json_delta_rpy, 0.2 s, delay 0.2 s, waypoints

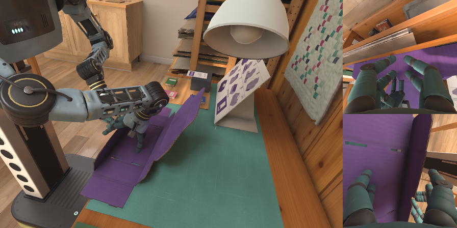R 393 -29 754, -50 -6 -87, -86 -10 50, 112, tips 19 -66 131, 19 66 131, -19 67 131, -19 -64 132. L 328 50 758, 56 -27 -78, 43 90 0, 14, tips 19 15 131, 19 -15 131, -19 -15 131, -19 19 132. Base. Camera 642 -495 1246, -14 79 -59, 97 22 7

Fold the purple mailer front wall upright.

{"right": {"position": {"x": -9.3, "y": -4.2, "z": -28.0}, "rotation": {"roll": 1.7, "pitch": -15.6, "yaw": -0.1}, "thumb": {"thumb_x": 0.0, "thumb_y": -6.4, "thumb_z": -2.4}, "index": {"index_x": 0.0, "index_y": -0.1, "index_z": 0.1}, "middle": {"middle_x": 0.0, "middle_y": -0.1, "middle_z": 0.1}, "ring": {"ring_x": 0.0, "ring_y": -12.8, "ring_z": -6.1}}, "left": {"position": {"x": 1.6, "y": 0.4, "z": -0.9}, "rotation": {"roll": 0.0, "pitch": 0.4, "yaw": 0.4}, "grip": 0.13, "thumb": {"thumb_x": 0.0, "thumb_y": 0.2, "thumb_z": 0.1}, "index": {"index_x": 0.0, "index_y": -1.3, "index_z": 0.5}, "middle": {"middle_x": 0.0, "middle_y": -0.4, "middle_z": 0.4}, "ring": {"ring_x": 0.0, "ring_y": -1.0, "ring_z": -0.3}}, "base": {"forward": 0.2, "left": -0.6, "turn_left": 0.0}}
